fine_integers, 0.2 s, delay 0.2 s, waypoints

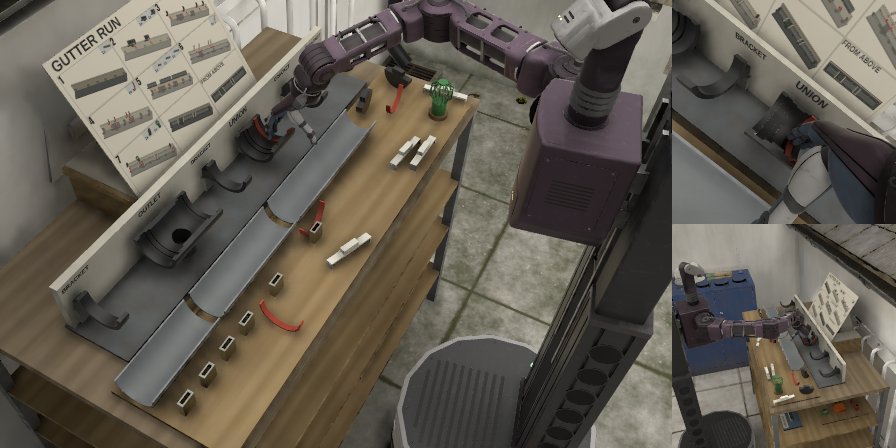R 595 -141 85, -23 17 -96, 95 -18 -26, 81, tips 13 -17 99, 18 96 100, 3 97 101, -10 97 98, -24 95 81. Base. Camera 187 924 1116, 18 -63 -75, -96 -29 2
59461,-14119,8541,-22128,-18090,1080,8060,1299,-1731,9928,1761,9625,10000,339,9690,10141,-1032,9739,9807,-2401,9462,8093,0,0,0

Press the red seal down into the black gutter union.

59594,-13750,8341,-22262,-18181,970,8060,1265,-1830,9922,1755,9629,9996,345,9693,10136,-1024,9714,9771,-2410,9480,8105,18,0,8
